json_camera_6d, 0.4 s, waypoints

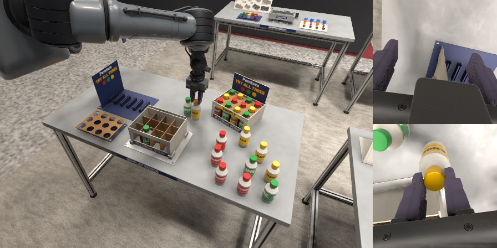R 49 -118 1099, -1 73 69, 91 30 -30, 27. L -414 -507 1324, 3 69 72, 93 24 -27, 94. Base. Camera 826, 1 -73 -68
{"right": {"position": [0.049, -0.118, 1.099], "rotation": [0.424, -0.620, 0.660, 0.905, 0.295, -0.305], "gripper": 0.027}, "left": {"position": [-0.414, -0.507, 1.324], "rotation": [0.361, -0.681, 0.637, 0.932, 0.241, -0.271], "gripper": 0.094}, "base": [0.000, 0.000, 0.000]}

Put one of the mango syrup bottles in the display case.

{"right": {"position": [-0.001, -0.165, 1.032], "rotation": [0.424, -0.619, 0.661, 0.905, 0.296, -0.304], "gripper": 0.000}, "left": {"position": [-0.414, -0.507, 1.324], "rotation": [0.361, -0.681, 0.637, 0.932, 0.241, -0.271], "gripper": 0.094}, "base": [0.000, 0.000, 0.000]}
